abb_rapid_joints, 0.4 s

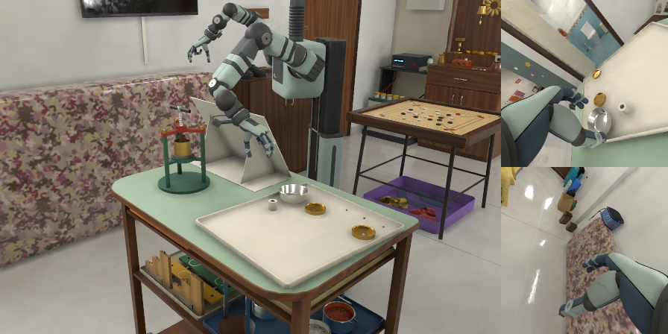R joints 168 65 46 126 80 -6 -27, 422 -330 355, 2 1 -100, 98 -18 1, 74, tips 13 -4 105, 20 83 105, 5 83 105, -8 34 55. L joints 124 25 -9 83 67 -37 70, 360 553 172, -13 11 -98, 74 -65 -17, 57, tips 13 -4 104, 20 -74 105, 5 -74 105, -8 -34 56. Torso joints 740. Base. Camera 709 1835 635, -23 -91 -36, -97 24 0
T_ROB_R: MoveAbsJ [168.4,64.7,45.8,125.8,80.3,-6.2,-26.6], vmax, fine, tool0;
T_ROB_R: g_MoveTo 74.2;
T_ROB_R: Set_thumb [12.8,-3.8,104.6];
T_ROB_R: Set_index [20.1,82.8,105.1];
T_ROB_R: Set_middle [5.3,83.3,104.9];
T_ROB_R: Set_ring [-8.5,33.9,55.3];
T_ROB_L: MoveAbsJ [123.7,25.0,-9.1,82.8,67.0,-36.9,70.1], vmax, fine, tool0;
T_ROB_L: g_MoveTo 56.9;
T_ROB_L: Set_thumb [12.7,-4.3,104.3];
T_ROB_L: Set_index [19.7,-73.8,105.2];
T_ROB_L: Set_middle [5.4,-73.7,104.7];
T_ROB_L: Set_ring [-8.3,-33.6,55.6];
Set_torso [740.2];
Set_base [0.0,0.0,0.0];

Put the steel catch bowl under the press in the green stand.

T_ROB_R: MoveAbsJ [168.5,64.8,45.8,125.8,80.4,-6.2,-26.6], vmax, fine, tool0;
T_ROB_L: MoveAbsJ [104.3,30.9,-9.3,64.7,71.0,-55.8,77.8], vmax, fine, tool0;
T_ROB_L: g_MoveTo 57.3;
T_ROB_L: Set_thumb [12.8,-4.6,104.4];
T_ROB_L: Set_index [20.0,-73.7,105.2];
T_ROB_L: Set_middle [5.4,-73.9,104.7];
T_ROB_L: Set_ring [-8.3,-33.8,55.2];
